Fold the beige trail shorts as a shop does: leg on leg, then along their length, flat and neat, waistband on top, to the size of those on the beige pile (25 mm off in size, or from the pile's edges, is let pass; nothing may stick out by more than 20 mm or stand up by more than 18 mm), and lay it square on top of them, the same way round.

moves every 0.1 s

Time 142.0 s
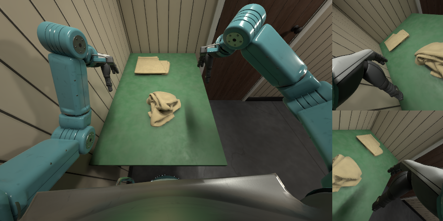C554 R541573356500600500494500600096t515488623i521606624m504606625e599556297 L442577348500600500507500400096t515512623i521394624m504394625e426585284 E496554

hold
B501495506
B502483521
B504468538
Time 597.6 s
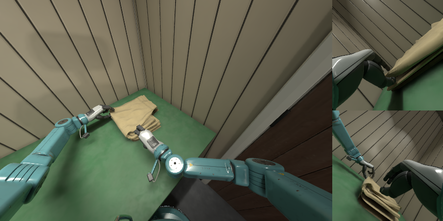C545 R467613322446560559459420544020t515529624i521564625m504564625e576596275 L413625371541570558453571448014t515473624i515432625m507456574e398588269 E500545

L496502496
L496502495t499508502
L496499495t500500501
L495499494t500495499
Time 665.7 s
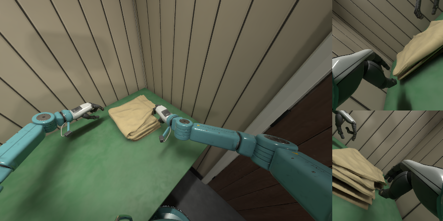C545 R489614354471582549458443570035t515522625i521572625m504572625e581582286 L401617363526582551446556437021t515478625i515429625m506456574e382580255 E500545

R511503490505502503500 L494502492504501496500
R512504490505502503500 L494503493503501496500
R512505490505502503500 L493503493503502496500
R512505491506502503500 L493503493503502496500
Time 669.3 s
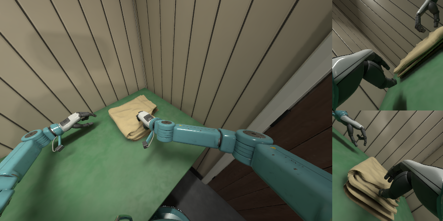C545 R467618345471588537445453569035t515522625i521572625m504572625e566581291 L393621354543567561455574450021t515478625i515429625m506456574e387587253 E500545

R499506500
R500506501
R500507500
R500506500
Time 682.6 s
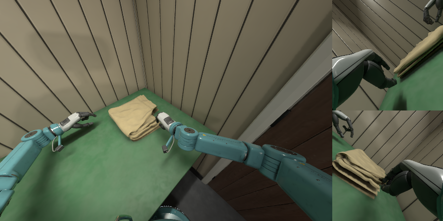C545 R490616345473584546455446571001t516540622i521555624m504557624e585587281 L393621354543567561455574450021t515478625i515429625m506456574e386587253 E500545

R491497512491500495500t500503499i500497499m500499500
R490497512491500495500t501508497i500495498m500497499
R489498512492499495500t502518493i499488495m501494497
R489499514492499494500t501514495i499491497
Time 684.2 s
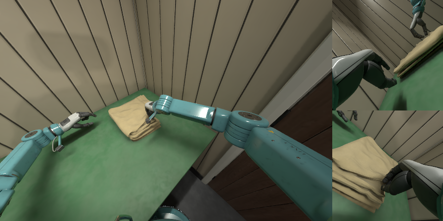C545 R477620360493599512444486582005t515537624i521557625m504557625e558567299 L393621354543567561455574450021t515478625i515429625m506456574e387587253 E500545

R500509500
R500508500
R500507500
R501505499
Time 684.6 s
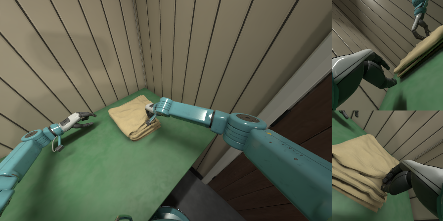C545 R477624360493599512444486582005t515537624i521557625m504557625e557569298 L393621354543567561455574450021t515478625i515429625m506456574e387587253 E500545

R502504498
R504503497
R506502496
R506502495
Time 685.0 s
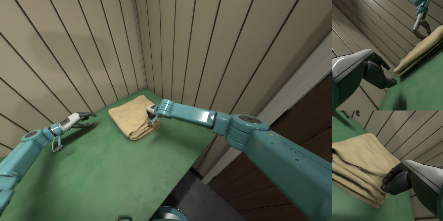C545 R479625359493599512444486582005t515537624i521557625m504557625e559570298 L393621354543567561455574450021t515478625i515429625m506456574e387587253 E500545

R505502495
R505502496
R505502497
R504503497
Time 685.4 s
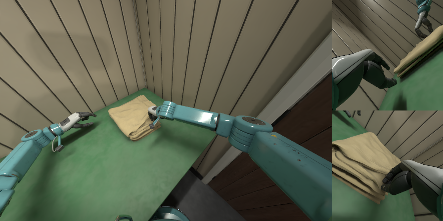C545 R481626357493599512444486582004t515538624i521557625m504557625e562571297 L393621354543567561455574450021t515478625i515429625m506456574e387587253 E500545

R503503496
R504502496e505498501
R504502497t500498501
hold
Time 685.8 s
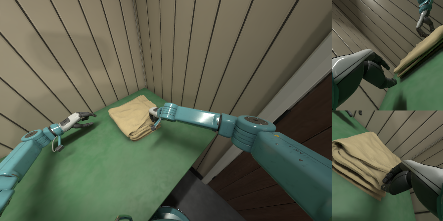C545 R482626356493599512444486582004t515538624i521557625m504557625e564570297 L393621354543567561455574450021t515478625i515429625m506456574e387587253 E500545

R501502499
Rt499498501
R501501499
Rt499497501
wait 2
Rt499496500
Rm500499499
hold
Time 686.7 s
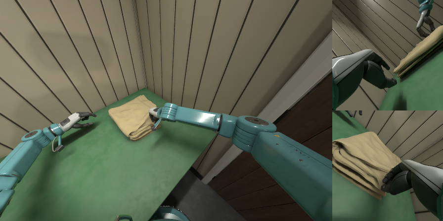C545 R483626355493599512444486582005t515536624i521557625m504557625e564571297 L393621354543567561455574450021t515478625i515429625m506456574e387587253 E500545

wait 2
Rt500502500i500499500
Rt501506498i500497499m500499500
Rt501508498i499496499
R500499500t501506498m500498500
R500494500t500503499
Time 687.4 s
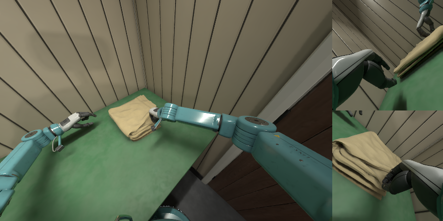C545 R483626355493599512444486582000t516542623i521554624m504556625e564571297 L393621354543567561455574450021t515478625i515429625m506456574e387587253 E500545

R501489500
R501487499t500499501i501500500
R500489499t500494502i501503501m500502501
R499490499
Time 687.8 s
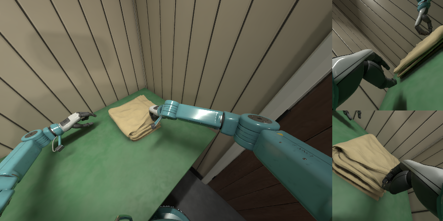C545 R483622355493599512444486582000t515541623i521555625m504555625e566569298 L393621354543567561455574450021t515478625i515429625m506456574e387587253 E500545

R499492500i500502501
Rm500501500
hold
R500500500
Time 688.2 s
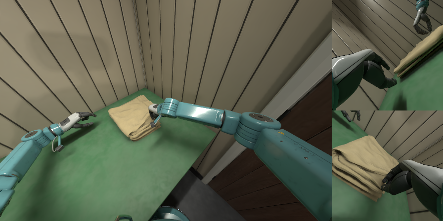C545 R483620355493599512444486582005t515537624i521557626m504557625e566568298 L393621354543567561455574450021t515478625i515429625m506456574e387587253 E500545

R499498499
R498494498
R496492496
R494492495499500501500
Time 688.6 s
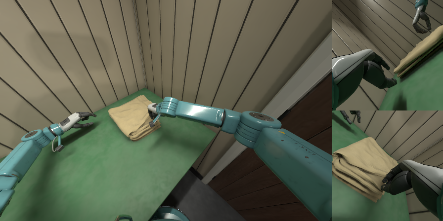C545 R482617354493599512444486582005t515537624i521557626m504557625e566567298 L393621354543567561455574450021t515478625i515429625m506456574e387587253 E500545

R493494495
R493495495
R491496494500499500500
R489497493500497500500
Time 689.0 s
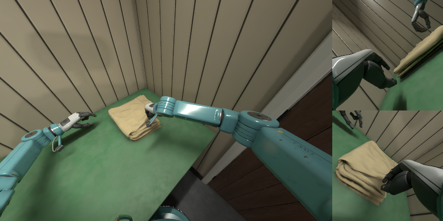C545 R478615351492599511443486581005t515537624i521557626m504557625e564567299 L393621354543567561455574450021t515478625i515429625m506456574e387587253 E500545

R486499491499497500500
R484499490499497500500
R482499490500497499500
R480499490500497499500
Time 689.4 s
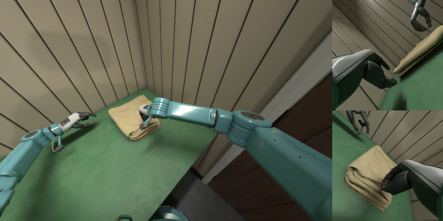C545 R471615347492599510439487578005t515537624i521557626m504557625e560567299 L393621354543567561455574450021t515478625i515429625m506456574e387587253 E500545

R480499490499497500500
R481500491499497500500
R481500491500497500500
R480501491500498500500e484497500
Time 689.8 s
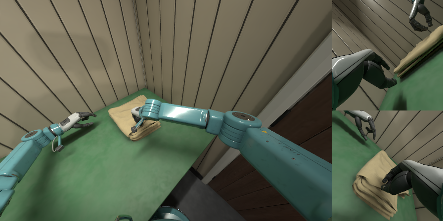C545 R463615343492599509436488576005t515537624i521557626m504557625e553567299 L393621354543567561455574450021t515478625i515429625m506456574e387587253 E500545

R479502490500498500500
R478502490
R479502491499498499500
R480503492
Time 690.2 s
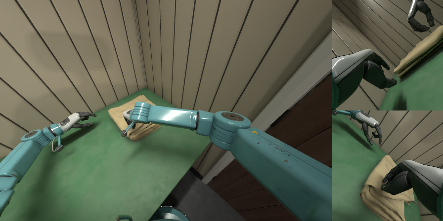C545 R454616339493599508434489574005t515537624i521557626m504557625e545566298 L393620354543567561455574450021t515478625i515429625m506456574e386587253 E500545

R484504494500498500500
R489504495500498500500
R494504497
R497505499
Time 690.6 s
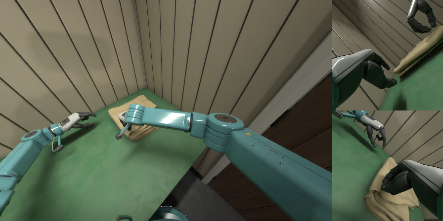C545 R449617337493599508432490573005t515537624i521557626m504557625e540567296 L393621354543567561455574450021t515478625i515429625m506456574e386587253 E500545

R500507500
R501508500
R501508500
R500507500
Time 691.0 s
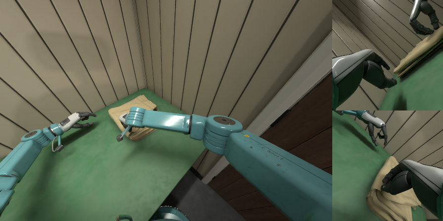C545 R449621337493599508432489573005t515537624i521557626m504557625e540568295 L393621354543567561455574450021t515478625i515429625m506456574e386587253 E500545

R500507499
R501507499
R501506499
R501505499
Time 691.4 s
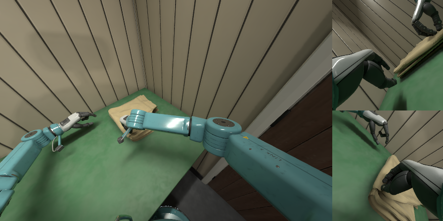C545 R450623337493599508432489573005t515537624i521557626m504557625e539570295 L393621354543567561455574450021t515478625i515429625m506456574e386587253 E500545

R502504499
R502504498
R502505498t499500500
R502505498
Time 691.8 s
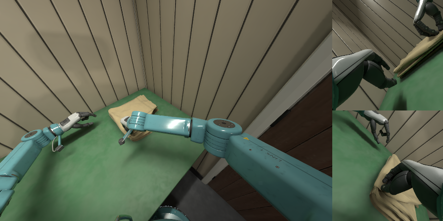C545 R450625336493599508432489573005t515537624i521557626m504557625e540571295 L393621354543567561455574450021t515478625i515429625m506456574e386587253 E500545

R502504498
R502503498
hold
hold
Rt500499500m500499500
hold
Ri500499499
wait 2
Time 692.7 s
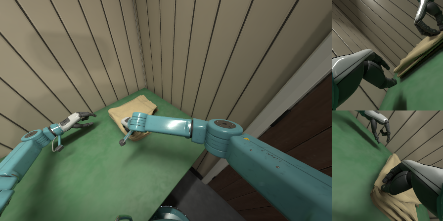C545 R451625336493599508432489573005t515537624i521557625m504557625e541571294 L393621354543567561455574450021t515478625i515429625m506456574e386587253 E500545

Rt501499501
hold
Rt501498501i500501500m499501500
Rt500492500i500507500m499507500
R500500500t500491500i500508500m499508500
R500498500t500491500i500508500m500508500
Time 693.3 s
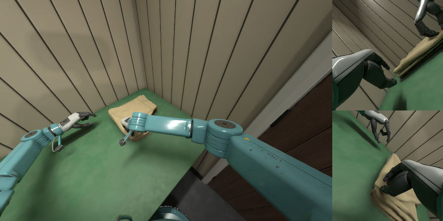C545 R451625336493599508432489573017t515531625i521563625m503562625e541571294 L393620354543567561455574450021t515478625i515429625m506456574e386587253 E500545

R500496500t500493500m500507501
R500495500t500498500i500501501m501505501
R500495500t500502500i500498501
R501494500t500507499i500499500m501499500
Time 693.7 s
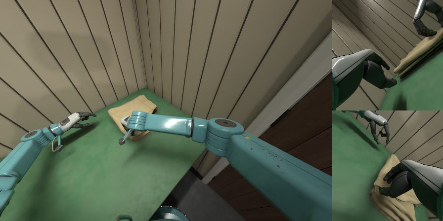C545 R451623335493599508432489573023t515528625i521565626m504567625e541571295 L393621354543567561455574450021t515478625i515429625m506456574e386587253 E500545

R501494500t501512497i500496498m500496499
R501493499t500502500i500497500m500499500
R501491499501500501500t500503499i500495499m500499499e505495503
R502490499502500502500t500504499i500494499m500499499e508495504
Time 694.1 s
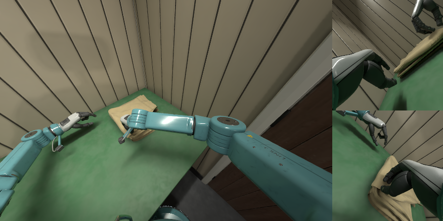C545 R452619335492599509433488573013t516534623i521560625m504565625e543569296 L393621354543567561455574450021t515478625i515429625m506456574e387587253 E500545

R503489498503500503500t500496501i500502500m500498500
R505490497m500499501
R505492497502500502500m500500501
R506495497503500503500t500491500i500508500m500506500
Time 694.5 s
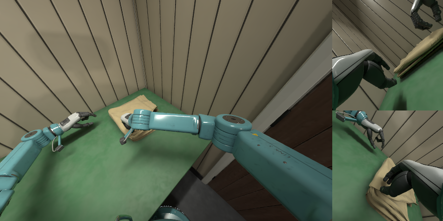C545 R453616334488599513433483572018t515531624i521563625m504564625e547569297 L393620354543567561455574450021t515478625i515429625m506456574e386587253 E500545

R507498497505501504500t500487500i500512500m500512500
R509499496505501504500t500485500i500515500m500515500
R511500495505501505500
R513500496506501505500
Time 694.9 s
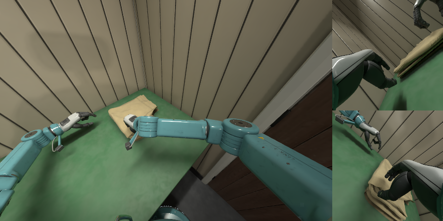C545 R457615333482596520436473572047t515516624i521578625m504579625e554572296 L393621354543567561455574450021t515478625i515429625m506456574e387587253 E500545

R515500496506501505500
R516500496505501505500
R517500495505502505500
R517500495505502504500e521508493
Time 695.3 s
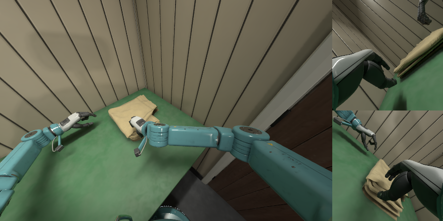C545 R464615331476593529440462570049t515515624i521579625m504580625e563578293 L393621354543567561455574450021t515478625i515429625m506456574e386587253 E500545

R517500496506501504500e521507492
R517501496506501505500e522510490
R518501496505501505500
R517501496505501505500
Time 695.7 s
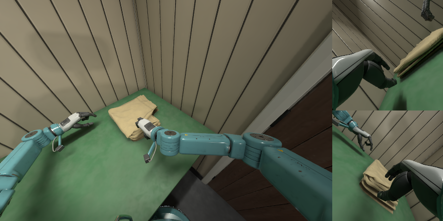C545 R471615330470588536444453568049t515515624i521579625m504580625e572582289 L393621354543567561455574450021t515478625i515429625m506456574e387587253 E500545

R516501496506502505500
R516501496506502504500
R515501496506502504500
R514502497505501504500
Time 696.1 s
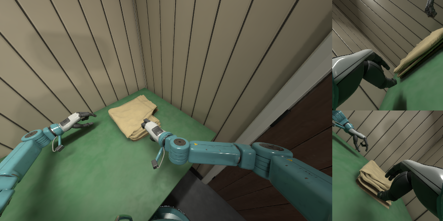C545 R478615328465582545449443565049t515515624i521579625m504580625e579587283 L393621354543567561455574450021t515478625i515429625m506456574e387587253 E500545

R514504496505501504500
R514504496506502504500e514508485
R514505496506502505500e514508485
R514505496506501505500e513509483
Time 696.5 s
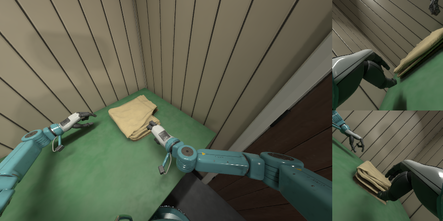C545 R484616327461576552454435561049t515515624i521579625m504580625e586590277 L393621354543567561455574450021t515478625i515429625m506456574e387587253 E500545

R514505497506501504500
R514506497505502504500
R514507497505502504500
R514507497506502504500
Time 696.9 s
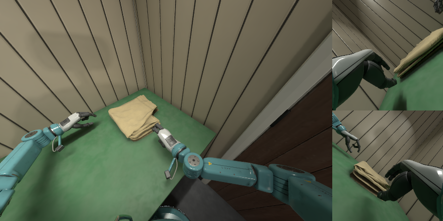C545 R489619326458569559460428556049t515515624i521579625m504580625e590594269 L393621354543567561455574450021t515478625i515429625m506456574e387587253 E500545

R514507497506502504500
R510505498504501503500
R505503499
R501501500
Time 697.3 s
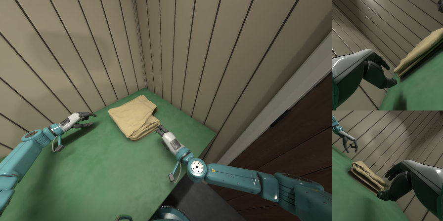C545 R493620325456565563463424553050t515515624i521579625m504580625e593597263 L393621354543567561455574450021t515478625i515429625m506456574e387587253 E500545

hold
Rm500499500 Lt500499500
R500497499t500494500i500505500m500505500 L500497498t500505500i500495500
R501492498500501500500t500489500i500511500m500511500 L500492494499499501500t500510500i500489500
R501488497t500484500i500516500m500516500 L500488492t500516500i500484500
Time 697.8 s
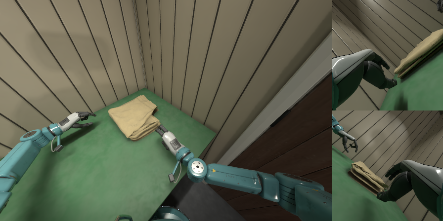C545 R493619325457565563463424553058t515510625i521583625m504584625e593596263 L393619353542567561455574450027t515482625i516424626m506456574e385587251 E500545

R501487497t500482500i500518500m500518500 L501487491499499502500t500518500i500482500
R501488497500501500500t500483499i500514500m500517500 L501487491498499502500t500519500i500482500
R502488497t500489498e503496503 L501487491t500517499i500483499
R502488496500501500500i500505499e503496504 L501488491499500501500t500514498i500487498
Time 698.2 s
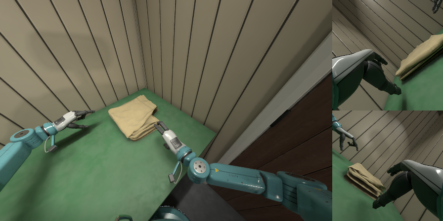C545 R494613323457565563464424554096t515490624i521603625m504604626e594595264 L393614349540570559453571447061t515504625i515401625m506456574e381584244 E500545

R502489497500501500500e503497503 L501488491499499501500
R502489497e502498502 L502488491498499501500
R502488496500501500500t500499500e502498501 L502488490
R502488496e501498501 L502488490499499501500
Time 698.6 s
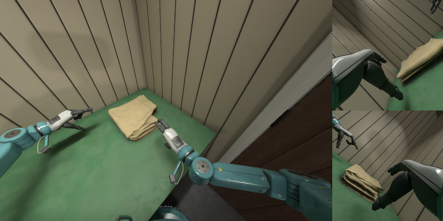C545 R495608322458565564465424554096t515488623i521605624m504606625e596594265 L394609345538572558453569445072t515512623i515395624m506456574e377581237 E500545

R501489496500502500500e501498501 L502488490499498502500
R502489497 L502489490498498502500
R502489496500502500500 L503489490498498501500e494491487
R502489496500502500500 L503488490498498501500e495493487
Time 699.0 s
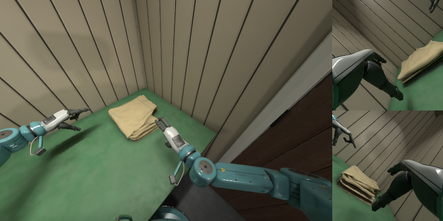C545 R495604320460565565466424555096t515487623i521606624m504606625e596593266 L395604341534574558453567442072t515512623i515395624m506456574e373576231 E500545

R502489496501502500500 L503488490498498501500
R503488496501502500500 L503489490498498501500
R503489496500502500500 L504489490498498501500
R503489496 L504489489499498502500
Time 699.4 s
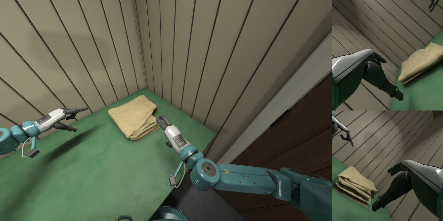C545 R497599319462564566468424556096t515488623i521606624m504606625e596593266 L396599336531576556454564439072t515512623i515395624m506456574e371571225 E500545

R503489496500502500500 L504489489499498502500
R503489496 L504489489498499501500
R503489496500502500500 L505489489498499501500
R503489496 L505489489498498501500
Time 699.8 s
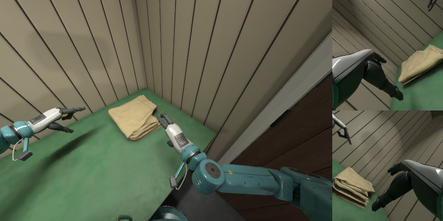C545 R498594317464564567469424557096t515488623i521606624m504606625e596593266 L398594331528578555454562436072t515512623i515395624m506456574e369564220 E500545

R503490495500502500500e500498503 L506489489498498501500
R503490495 L506489489498498502500
R503490496500502500500 L505490489498498502500
R503492497 L504493492
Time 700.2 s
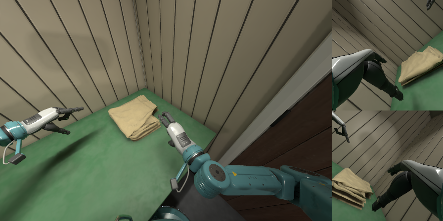C545 R500590315465565568470424557096t515488623i521606624m504606625e596592267 L400590327524581554455559433072t515512623i515395624m506456574e367558215 E500545

L502496496
hold
hold
R500500500
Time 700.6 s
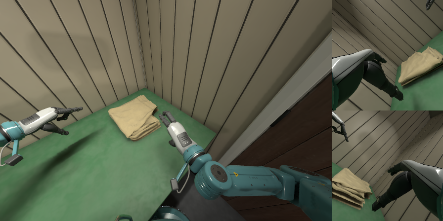C545 R500589315466565568471424558096t515488623i521606624m504606625e596592267 L401589325524581554455558433072t515512623i515395624m506456574e367557214 E500545

hold
hold
hold
hold
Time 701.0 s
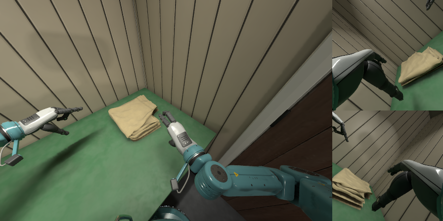C545 R500589315466565568471424558096t515488623i521606624m504606625e596592267 L401589326524581554455558433072t515512623i515395624m506456574e367558214 E500545

hold
hold
hold
hold
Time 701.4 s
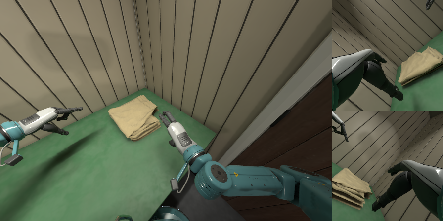C545 R500589315466565568471424558096t515488623i521606624m504606625e596592267 L401589326524581554455558433072t515512623i515395624m506456574e367558214 E500545

done
